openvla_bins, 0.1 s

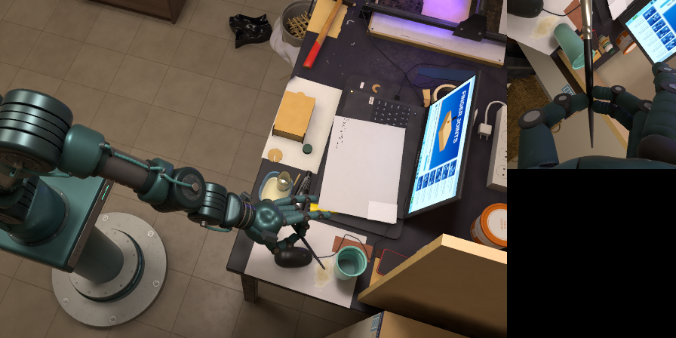R 107 148 1097, 81 31 50, 49 -83 -27, 3, tips 0 -13 128, 35 80 145, 12 8 131, -12 8 131, -35 80 145. Camera 1296, 0 -38 -92

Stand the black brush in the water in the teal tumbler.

143 132 117 107 134 115 0 128 128 128 128 128 128 128 128 128 128 128 128 128 128 128
